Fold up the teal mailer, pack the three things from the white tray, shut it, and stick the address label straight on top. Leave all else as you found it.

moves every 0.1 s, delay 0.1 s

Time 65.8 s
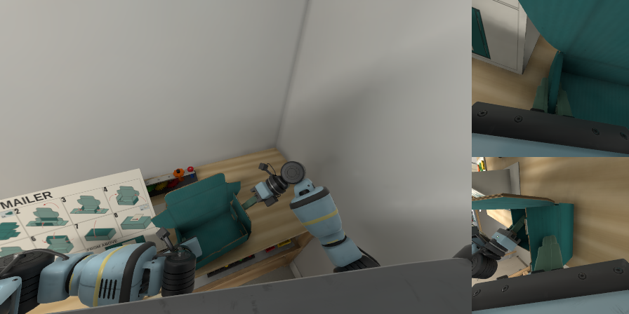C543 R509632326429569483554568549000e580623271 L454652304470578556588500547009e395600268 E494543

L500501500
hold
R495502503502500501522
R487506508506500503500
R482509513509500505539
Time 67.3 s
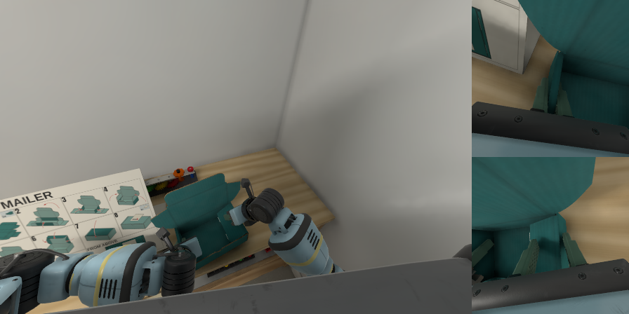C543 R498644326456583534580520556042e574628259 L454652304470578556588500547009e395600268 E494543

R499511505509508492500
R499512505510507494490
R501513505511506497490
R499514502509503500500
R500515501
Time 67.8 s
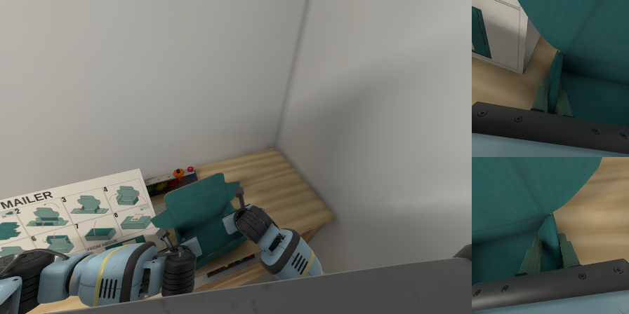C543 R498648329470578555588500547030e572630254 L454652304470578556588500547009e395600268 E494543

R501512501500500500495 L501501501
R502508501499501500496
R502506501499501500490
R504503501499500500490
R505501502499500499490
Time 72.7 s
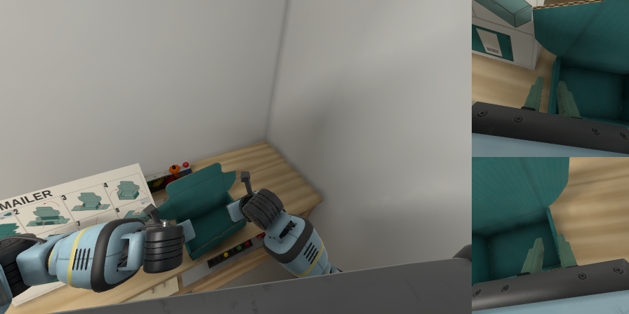C543 R502630330471579554588500548025e570628260 L454633304476586545588500548025e391592272 E494543

B455537450
B453538448
B452539446
B452540446
L500500500 B452540446
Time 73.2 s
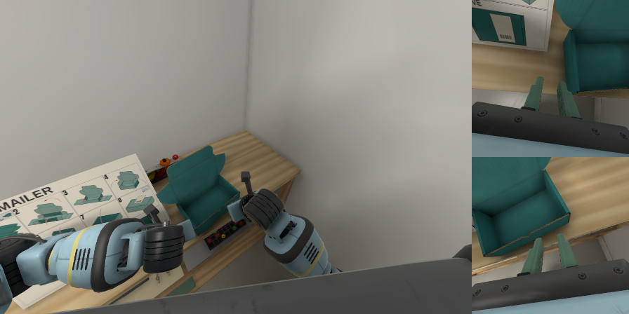C543 R503630330471579554588500548025e570628261 L454633304476586545588500548025e392592272 E494543

B454538448
B457535452
B460532456
B465528461
B470524466
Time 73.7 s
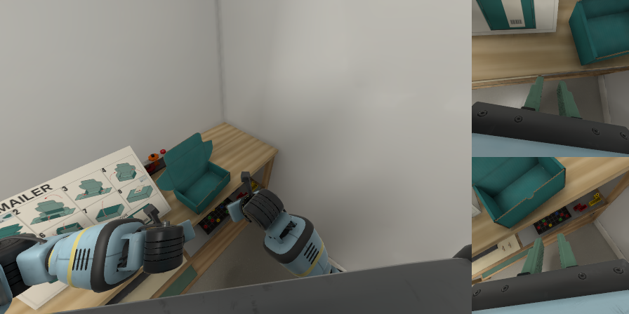C542 R503630330471579554588499548025e570628258 L454633304476586545588500548025e391592272 E494543

B475520472
B481515479
B487509486
B494504494
hold
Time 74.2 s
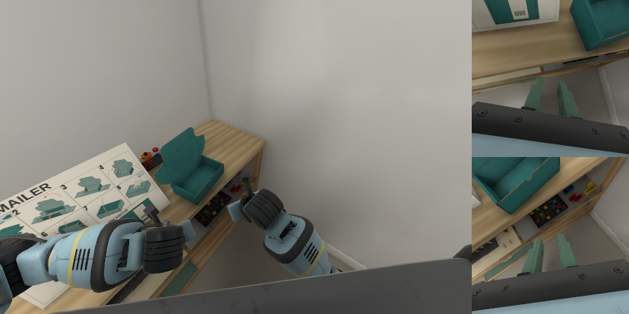C542 R503630330471579554588499548025e571628261 L454633304476586545588500547025e392592273 E494543

hold
hold
hold
hold
hold
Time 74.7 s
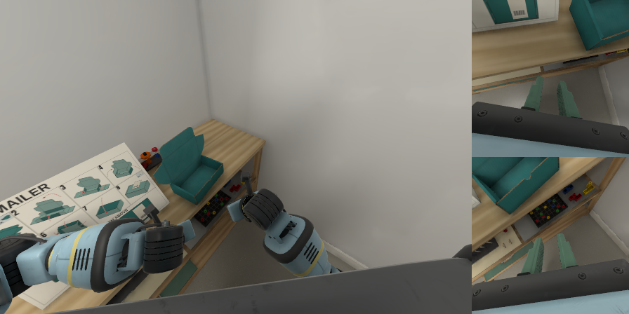C543 R503630330471579554588499548025e570628260 L454633304476586545588500547025e392592272 E494543

hold
E505501
E525503
E557507
E592511
E617514
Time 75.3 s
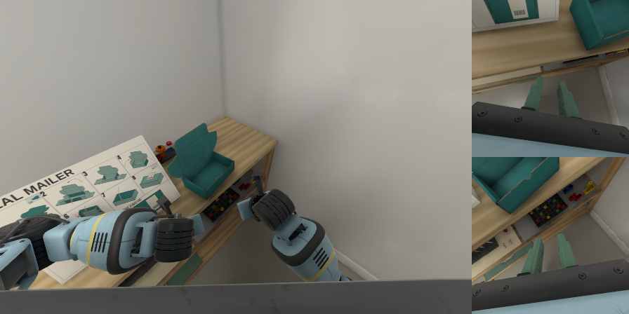C543 R511630330476579556592499540025e572628255 L461633308480586547592500540025e396592282 E499544

E627515
E620514
E598511
E562507
hold
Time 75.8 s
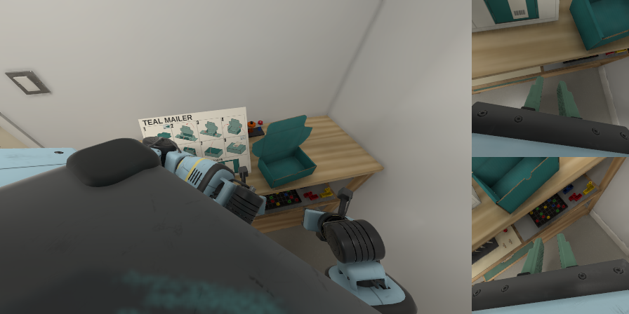C547 R566628308513579560598499479025e572627211 L512632320511586550598500479025e444591336 E534548

hold
hold
hold
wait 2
L487501507496502502500
L472502515492505504500
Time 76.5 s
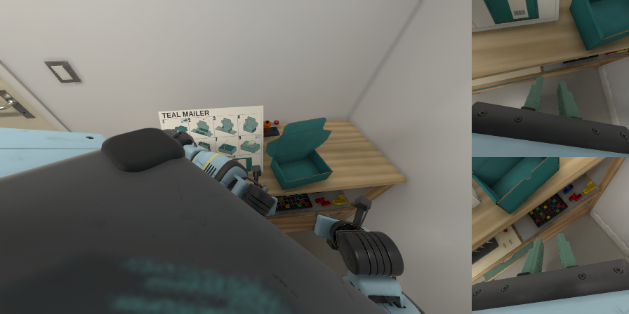C548 R573628301519579558595499469025e569627204 L521632318516586549595500468025e455591342 E540549

L458503522488507505500
L450504526486508507540e427461505
L446504528485508508540e427455498
L447503527485508507540e433456490
L446504527485509507530e440458484
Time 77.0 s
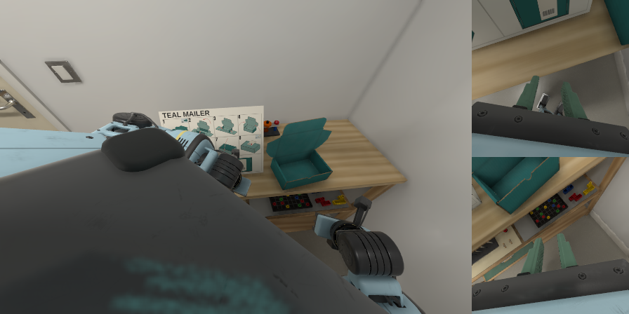C548 R573628301519579558595499469025e569627204 L500633330511595528590502457046e424575344 E540549

L448503527486509507500
L458502522488507506500
L470502515491505504500
L484501508
L495500503499501501500
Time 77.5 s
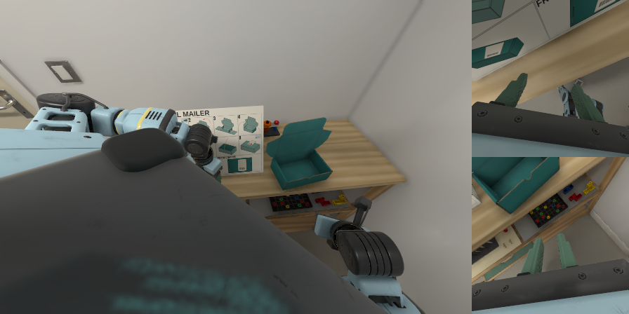C548 R573628301519579558595499469025e569627204 L476635342503600504583500444076e401558336 E540549

hold
hold
hold
hold
Le499506498
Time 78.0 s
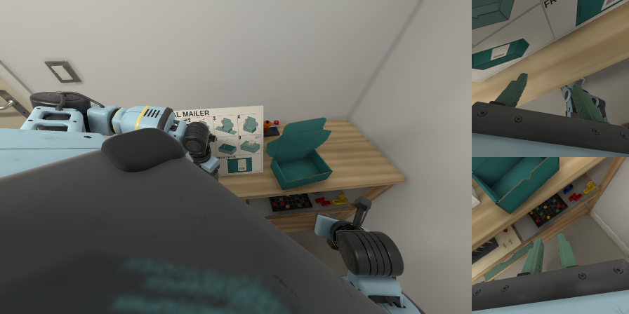C548 R573628301519579558595499469025e569627204 L474635342502600503583500444076e400558336 E540549

L500500499
Le498508497
L500500500
Le498510496
hold
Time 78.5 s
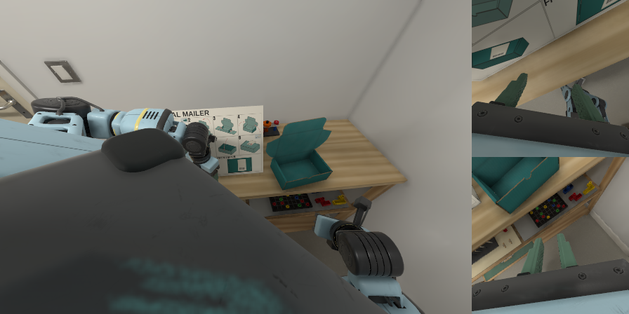C548 R573628301519579558595499469025e569627204 L474635342502600503583500444076e399560335 E540549

L499501499499499500500e498511495
Le498512495
Le498513495
Le499513495
Le499515493
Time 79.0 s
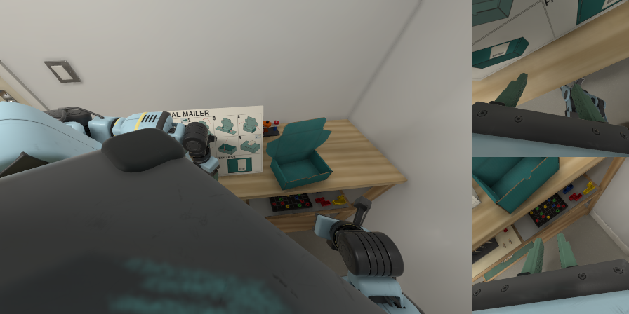C548 R573628300519579558595500469025e569626204 L474634342502600503583500444076e398566332 E540549

L500500500e499517492
Le499520491
Le500523490
L500500500e501526488
Le503529486
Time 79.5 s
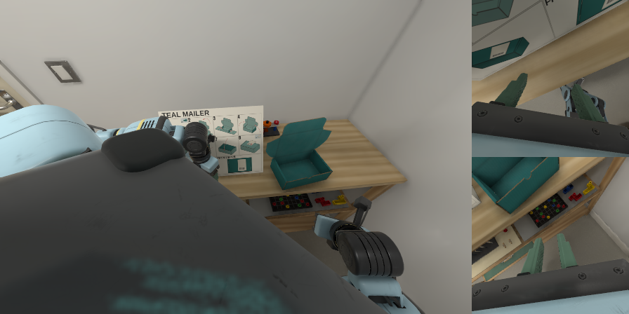C548 R573628301519579558595499469025e569627204 L474635342502600503583500444076e397576328 E540549

Le505532484
Le507533482
L500501499e510533481
Le512533481
Le513529484
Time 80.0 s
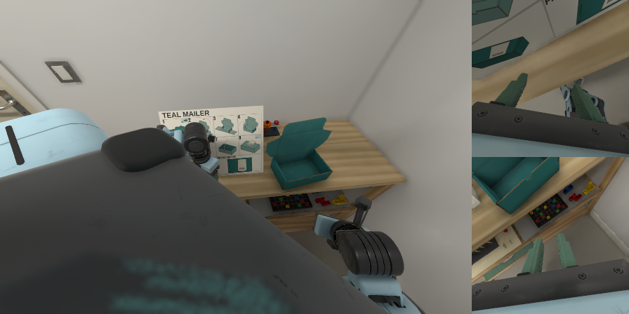C548 R573628301519579558595499469025e569627204 L475635342503600503583500444076e401593319 E540549

L500500499
hold
hold
L500501500499500500500
hold
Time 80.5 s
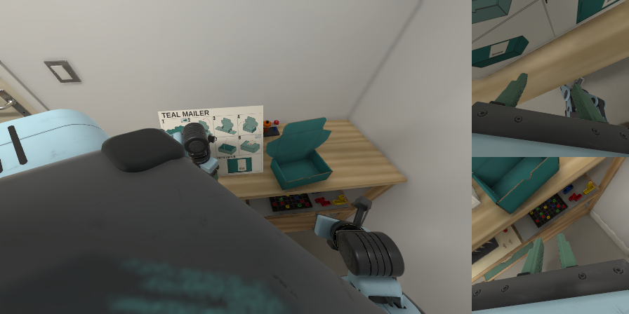C548 R573628301519579558595499469025e569626204 L474634342502600503583500444076e403600314 E540549

L493498502500501500500
L478492506500502500500e475472502
L464487509500503500500e462456499
L457485510501504500500
L455485511501504499500
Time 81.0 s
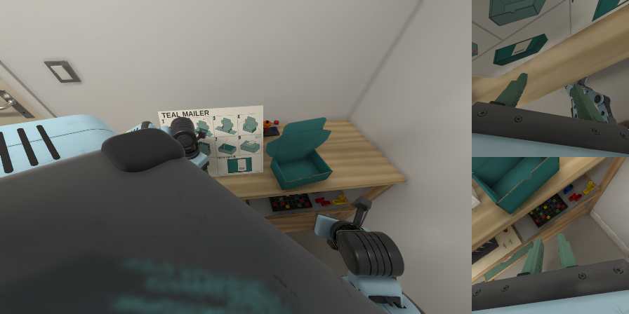C548 R573628301519579558595499469025e569627204 L464631345502600503581500441076e394590314 E540549

L453487513504501498500
L448489517508496497500
L443492520513491495500
L439495524519485492500
L436498527523480491500
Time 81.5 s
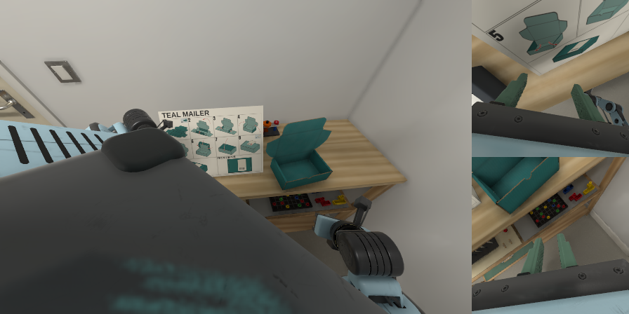C548 R573628301519579558595500469025e569627204 L437624354509598519584502446076e382589292 E540549

L436500529523478491500
L438501532521476492500
L442502538516474493500
L448504545509473494500
L455506552501472496500
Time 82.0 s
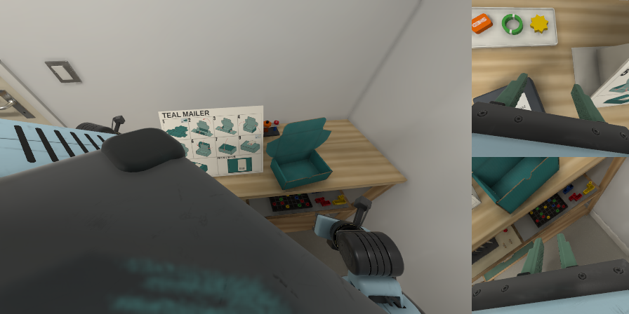C548 R573628301519579558595500469025e569627204 L404623372507583555599501486076e386600268 E540549

L462508556495472497500
L470508555490473497500
L476507552488475497500
L481509545488479498500
L485514537490482499500
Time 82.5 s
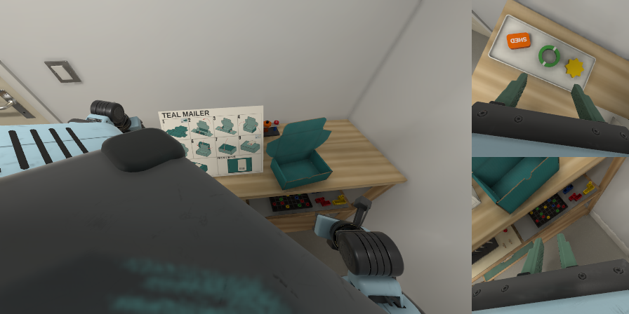C548 R573628301519579558595499469025e569627204 L387626398490589544596497529076e389596298 E540549

L487517534491484499500
L490521525494488500500
L495527512497493500500
L499526502
L501514500500500500500
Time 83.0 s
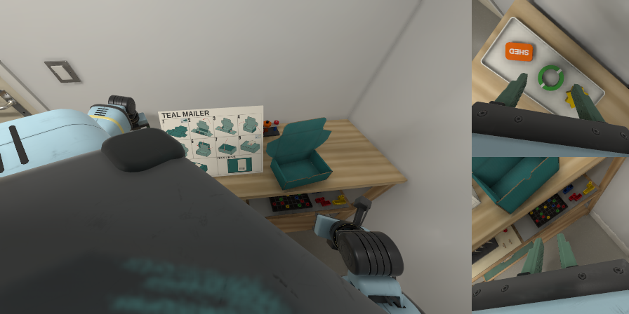C548 R573628301519579558595499469025e569626204 L380638413482594528585500552076e397587320 E540549

hold
hold
hold
hold
L500507502500497500500
L499514504500494500500
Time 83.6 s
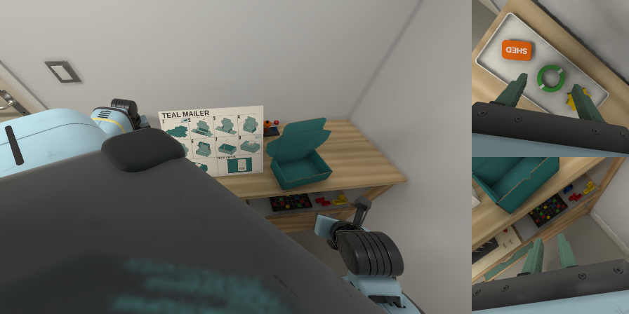C548 R573628301519579558595499469025e569627204 L380640413482594529586500552076e398588320 E540549

L499520504500493500500
L500523504500494500500
L500521502500496501500
L500514501
L500506500500500500500
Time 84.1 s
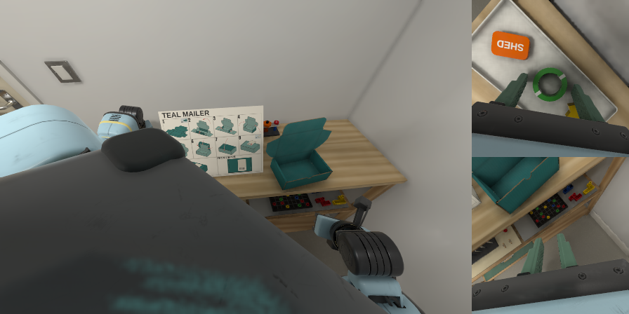C548 R573628301519579558595499469025e569627204 L380650415479594526580501561076e404590324 E540549

hold
hold
L500502500500500500496
hold
L500502499499500500496
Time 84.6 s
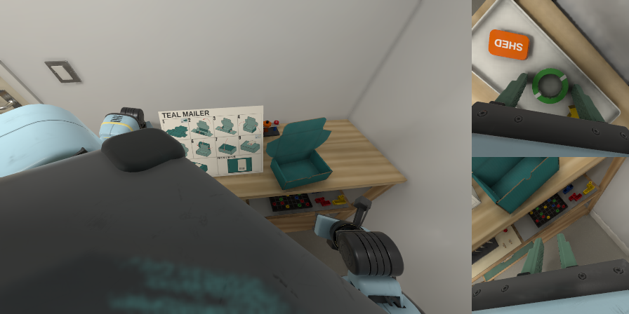C548 R573628301519579558595499469025e569627204 L380651415479594527580500561076e404590325 E540549

hold
L500502499500500500496
hold
L500502499499500501496
hold
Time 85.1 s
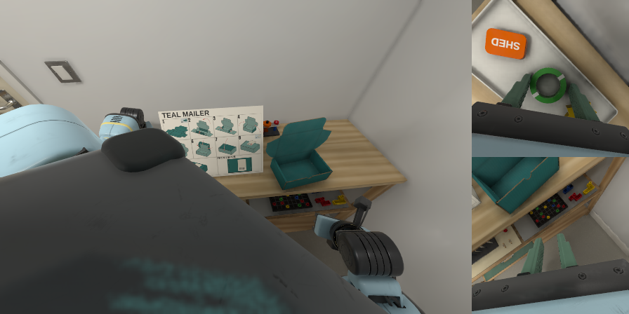C548 R573628301519579558595500469025e569627204 L380651415480594527579500561065e404590325 E540549

L500502499499500500496
hold
L500502499500500500496
hold
hold
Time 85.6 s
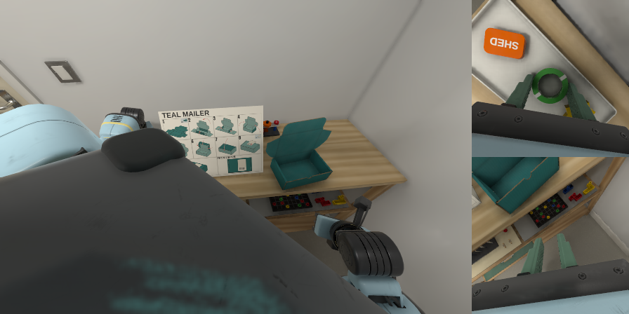C548 R573628301519579558595499469025e569627204 L380651415479594527579500561058e404590325 E540549

hold
L499486500
L499468499e485488495
L502450493500504500500e475486486
L508448483500508500500e473493477
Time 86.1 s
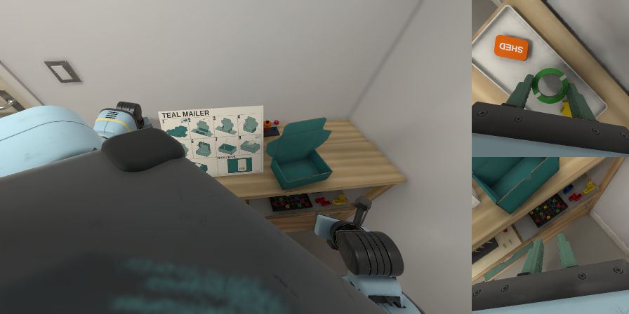C548 R573628301519579558595499469025e569627204 L380642415479594527580500560057e401588323 E540549

L515460470501513499500e475505466
L520476460501518499500e480516457
L522485453501522500500
L525487446501524500500
L528486442501526500500
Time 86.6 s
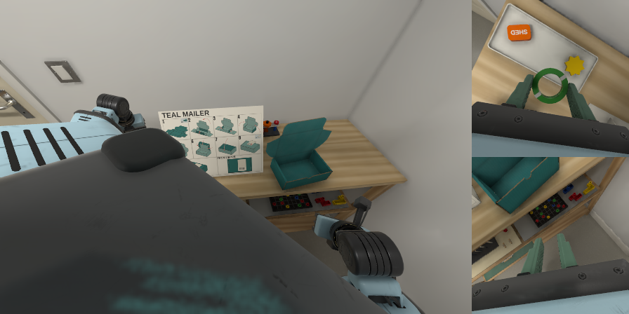C548 R573628301519579558595500469025e569626204 L390626395488593534594500533057e389592304 E540549

L529486441501527500500
L532488445500527500500
L538491447498528500500
L545496453495528502500
L551502462492528504500
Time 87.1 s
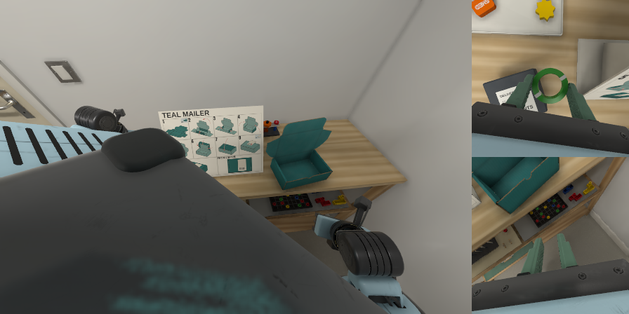C548 R573628301519579558595499469025e569627204 L408619366505593535599502484057e385598279 E540549

L557507470488527506500
L562511478486526507500e487470541
L563512483485525508500e490463558
L563513484486525507500e503467567
L558510487489523505500e514476563
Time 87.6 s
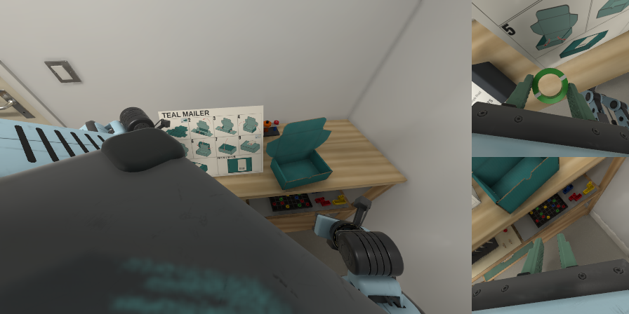C548 R573628301520579558595499469025e569627204 L440625352503599511579504439057e381587292 E540549

L550508491493519501500e517483550
L546505495496516498500
L546504496498516495500
L549502499501517492500e520496529
L553502501503518488500e525521516
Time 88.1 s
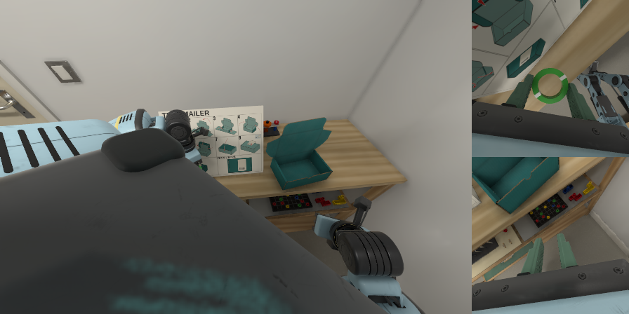C548 R573628301520579558595499469025e569627204 L465628347504600500555498416057e389576319 E540549

L560501503505519484500e528535508
L566499504507520481500e530536505
L568498505507519481500e534535505
L568498505507516483500
L568498505506511487500
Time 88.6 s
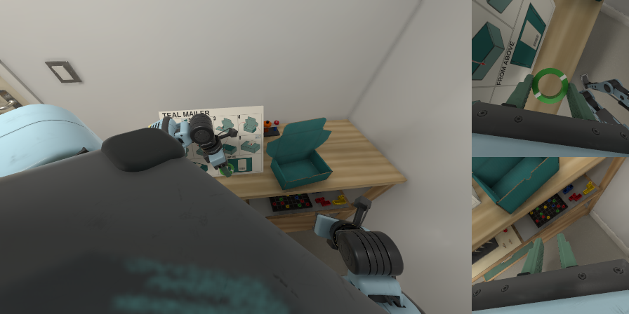C548 R573628301520579558595499469025e569626204 L498628349534594503522496403057e405591325 E540549

L568496505504505492500
L568496504502499497500
L567496503501495502500
L567495503500492504500
L567495504499490505500
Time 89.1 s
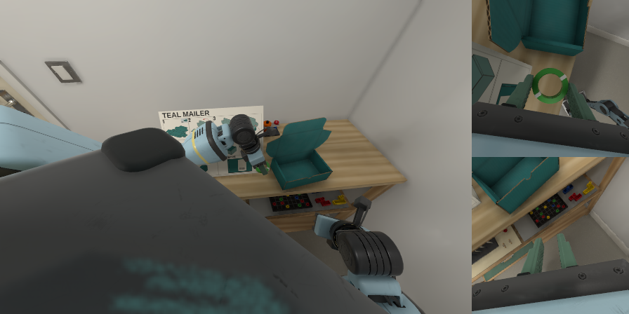C548 R573628301520579558595499469025e569627204 L533627351541591507520499402057e437604330 E540549

L566497507499491505500
L565499510500492505500
L562501514500495503500
L560504517500497501500
L552507518
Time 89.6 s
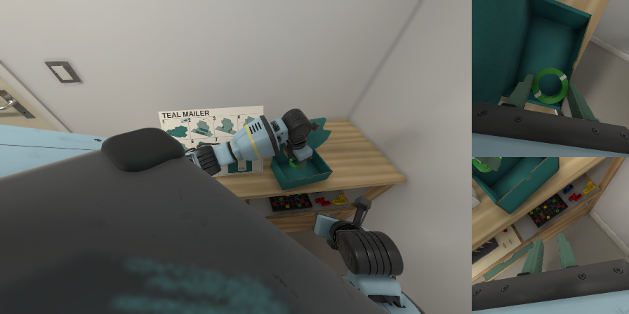C548 R573628301520579558595499469025e569627204 L565626356532594510533499405057e477598332 E540549

L543509516
L537510516
L528516513
L516525509
L506524505
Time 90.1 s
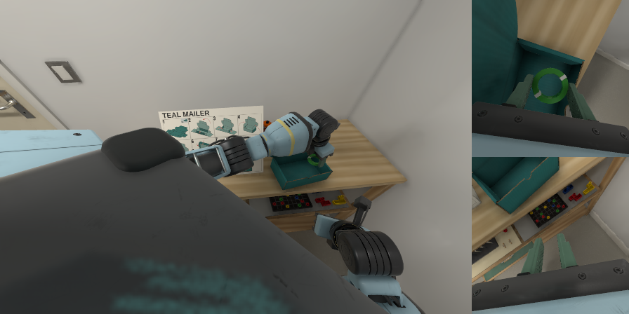C548 R573628301520579558595499469025e569627204 L589633364532594510534499406057e501585326 E540549

hold
L499502501500500500500
hold
hold
L500501500
L500503500
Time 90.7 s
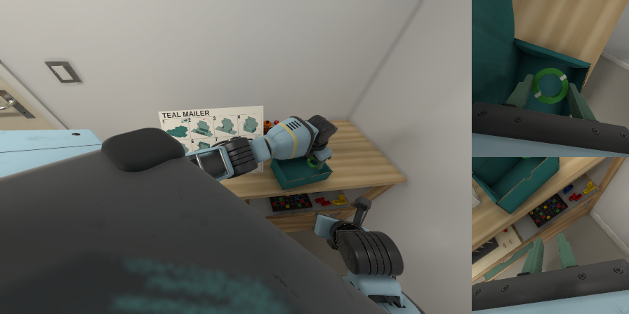C548 R573628301519579558595499469025e569627204 L590637365532594511534499406057e503584325 E540549

L500511502
L500520503
L500529504
L500533505
L500527503
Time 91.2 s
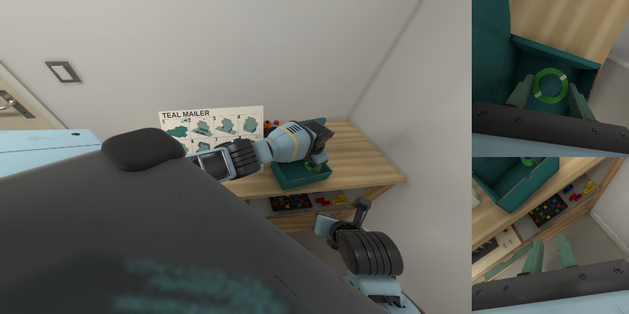C548 R573628301519579558595499469025e569627204 L590645366532594510534499406057e506583322 E540549

L500516501501500500511
L500507500
hold
hold
hold
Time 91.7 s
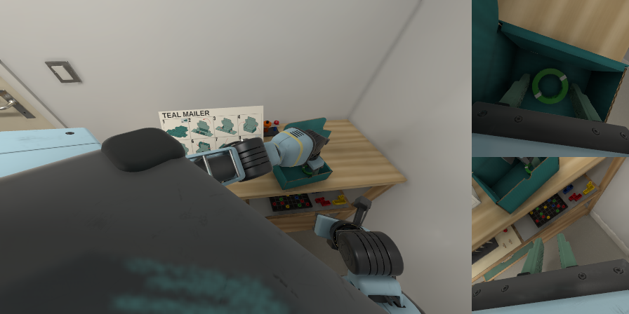C548 R573628301519579558595499469025e569626204 L590653367532594511534500406068e512579319 E540549

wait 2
L500487500
L500473499
L496463498
L491460495
L487459493
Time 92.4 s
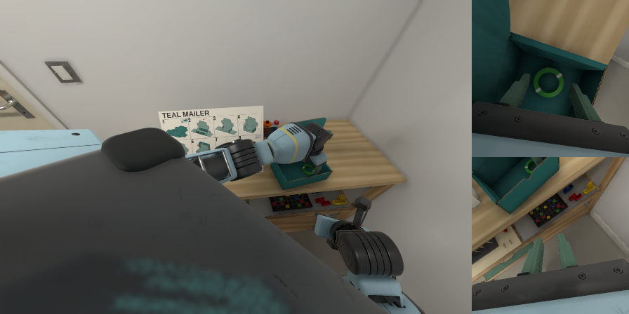C548 R573628301519579558595499469025e569627204 L589643366532594511534500406068e505584323 E540549

L478467490
L467479487499500500500e461521514
L458487485
L451488484
L444488484500501499500
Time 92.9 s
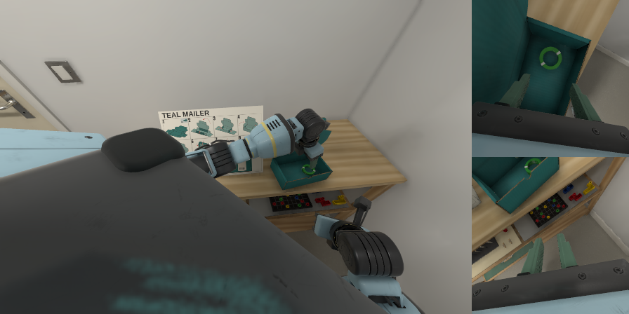C548 R573628301519579558595500469025e569627204 L574628360532594511534500406068e486594330 E540549

L438489488500502498500
L435489493499503498500
L433488498499504498500
L433488502500504498500
L433488503500502500500
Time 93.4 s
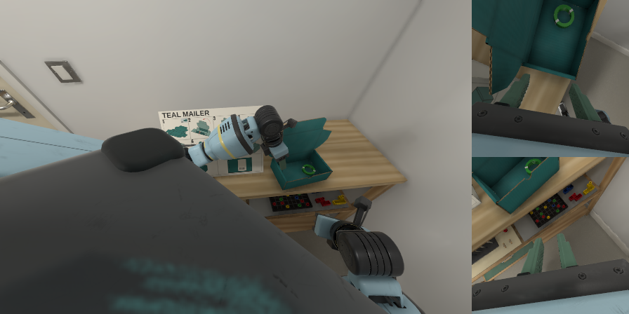C548 R573628301519579558595500469025e569627204 L541622355535593511530499405068e454602333 E540549

L432488502499500502497
L432489502497497504500
L432490502497495505500
L432491501497495507500
L431491501496494507500
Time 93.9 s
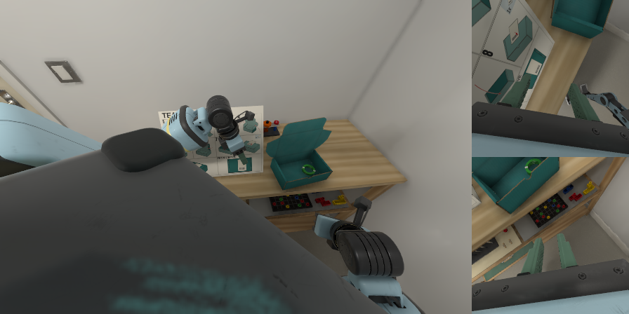C548 R573628301519579558595500469025e569627204 L505615355531595510532499405065e421596332 E540549

L435491501497494507500
L442492501498494506500e457474480
L446493502498494504500e467490474
L450496503500493501500e475509465
L451498503502492499500e482521459
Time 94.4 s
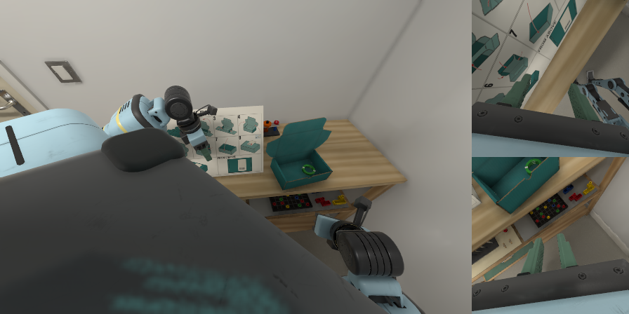C548 R573628301519579558595500469025e569627204 L472611355519598508541500409065e395583321 E540549

L449500504504490497500e487528452
L443504506507486493500
L436508508511482489500e490531424
L431511509515480485500e496527415
L430512511518478483500e510528419
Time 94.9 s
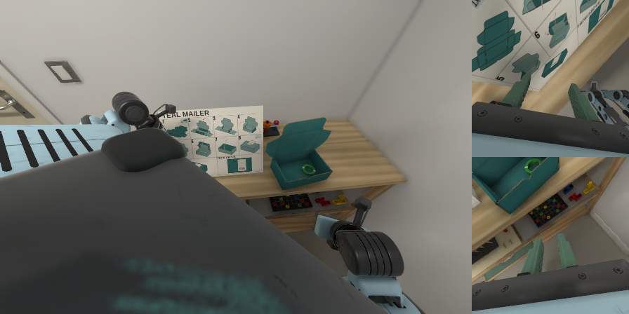C548 R573628301519579558595500469025e569626204 L444611358526594523560503420065e388597292 E540549

L431513515518476483500e523529435
L436514521515476486500e526525462
L445516535508477490500
L456518548500478495500
L471516560492480500500e496494556
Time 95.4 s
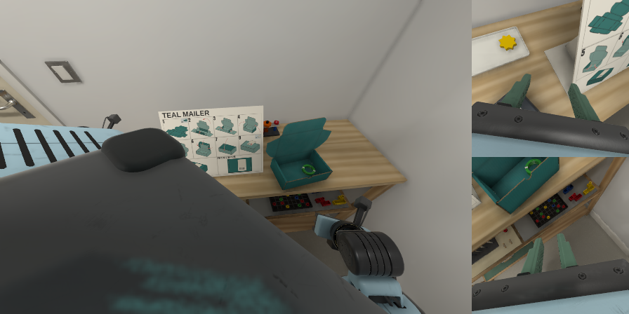C548 R573628301519579558595500469025e569627204 L411617368532575558587501451065e395609267 E540549

L484516565486483503500e498487573
L491514567483485505500e500476580
L493513564483486506500
L493515554485488505500
L494518545488490504500
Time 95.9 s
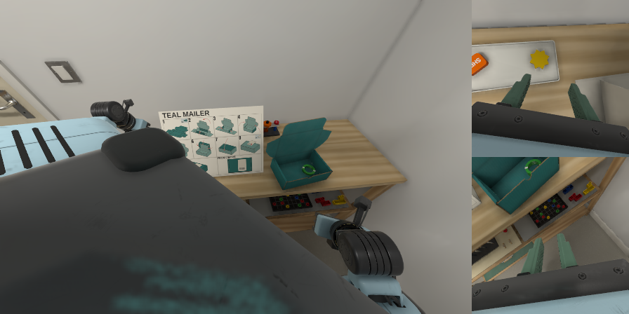C548 R573628301520579558595499469025e569626204 L402625402512588546598497479065e395600303 E540549

L495520537490492504500
L496525522494495503500
L497528508
L499520500500499500500
hold
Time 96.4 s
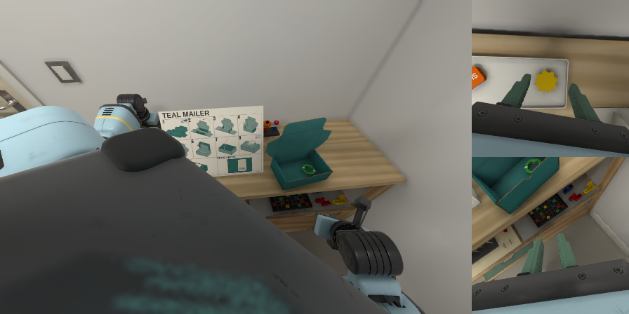C548 R573629301519579558595499469025e569627204 L399637417503594533600500491065e402591322 E540549

hold
hold
L499508499
L498516498
L497524497
